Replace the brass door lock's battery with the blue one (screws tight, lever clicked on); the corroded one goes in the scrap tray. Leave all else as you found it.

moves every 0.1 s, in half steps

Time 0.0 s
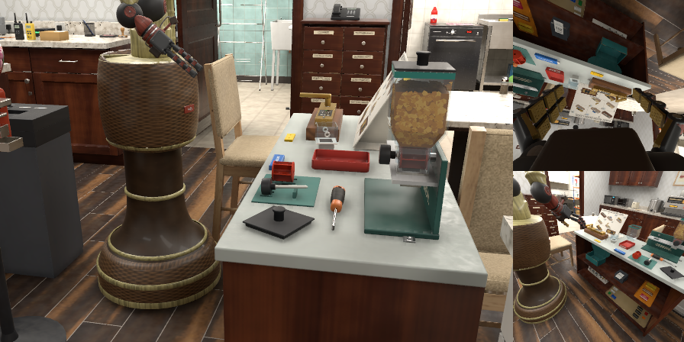C519 R448566682574567501481519596132e395423722

R498496502
B502499500
B507495500
R502498502 B513490500
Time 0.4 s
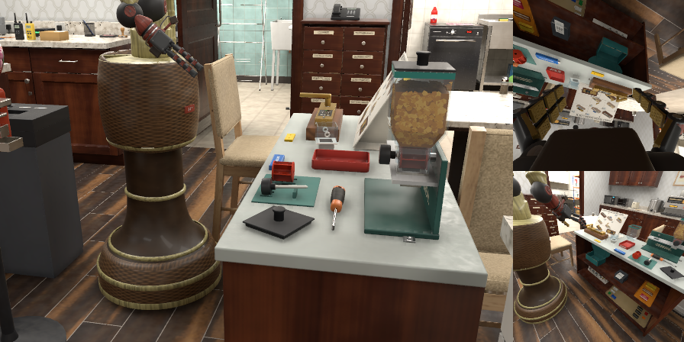C519 R449565680574567501482519596132e396423721

B519485500
B526481500
B531477500
B536473500
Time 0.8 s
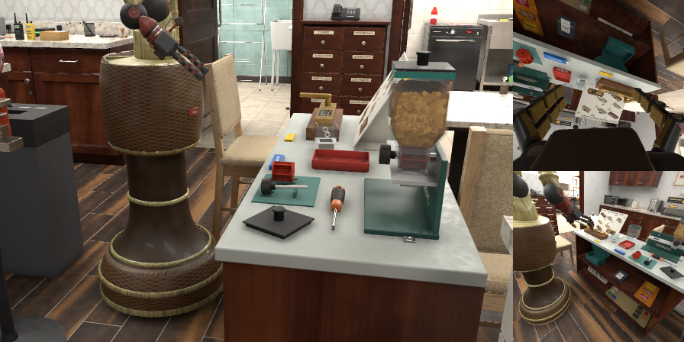C519 R455566666574567501481519596132e401423709

B540470501
B542468501
B544466500
B546465500
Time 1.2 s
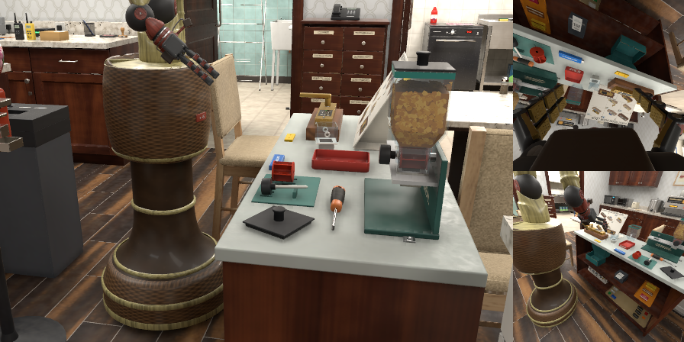C519 R465566644574567501481519596132e410423688

B546466500
B544467500
B542468500
B539471500
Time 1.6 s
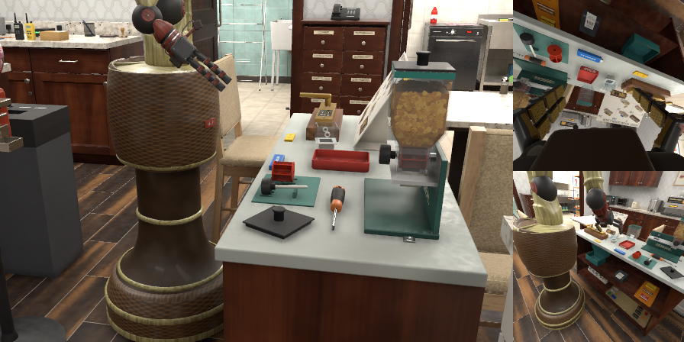C519 R474566623574567502481519596132e420423666

B535474500
B530477501
B525481501
B519486500
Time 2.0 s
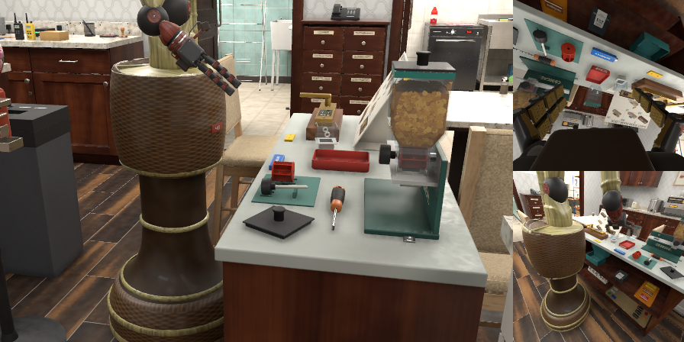C519 R481566608574567502481519596132e427422650

B512491500
hold
hold
hold
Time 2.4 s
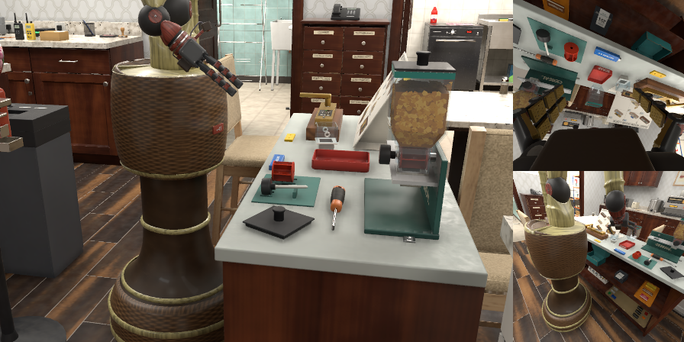C519 R481565607574567502481519596132e428422647

hold
hold
R516498516498490502460
R533496536499476506460
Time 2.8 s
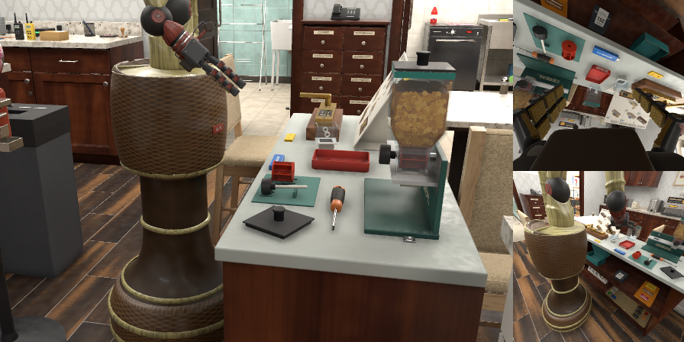C519 R484566609573568505476519595132e429422647

R552496558497462510460
R564498575494452513500
R570500590490440515460
R569498600488432516460
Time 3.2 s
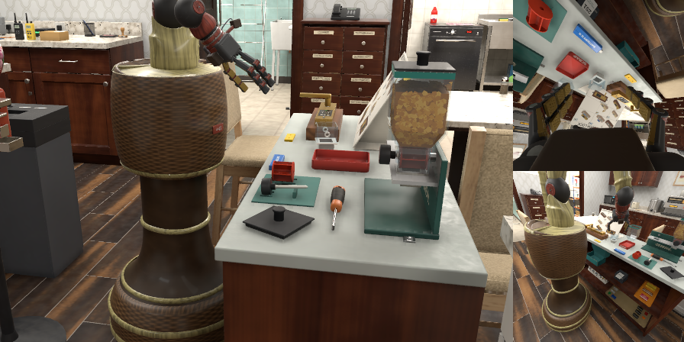C519 R498566626558576528438519576107e440420651

R563498603486430516460
R555496600482432516460
R550494593478432515462
R547492589475432513500
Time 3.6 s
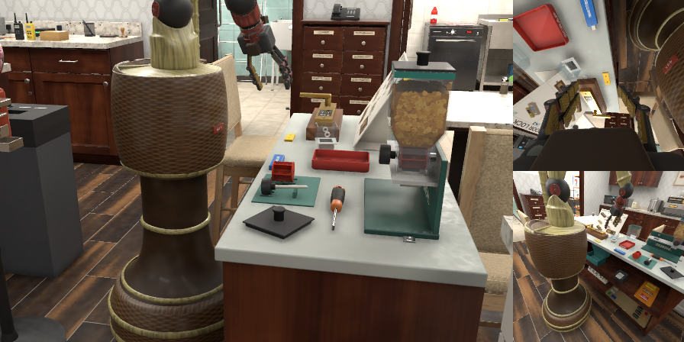C519 R511566647529588538407517532078e452417662

R547488585473432511500
R549486583471432508500
R552480580470434502500
R555476582469434498500
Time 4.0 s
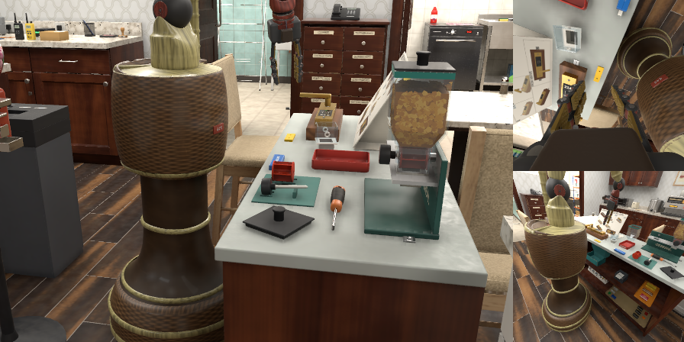C519 R522563665507596525403513478055e459414676

R557470586467434494500
R560464591467436490500
R562458595470440488500
R561456599474442483500
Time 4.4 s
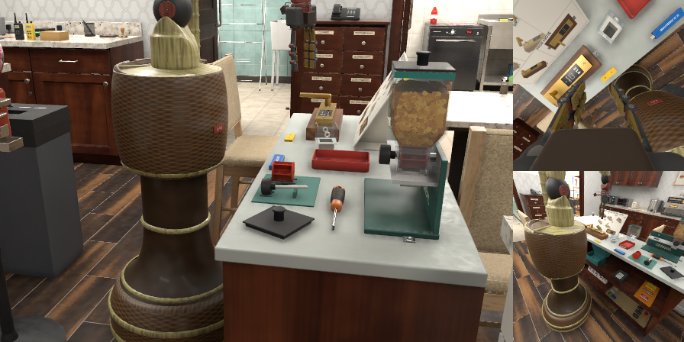C519 R536556686507600503426507433055e458411690

R557454602475446481500
R550452607479450480500
R542450610483452480500
R536450610485456478500
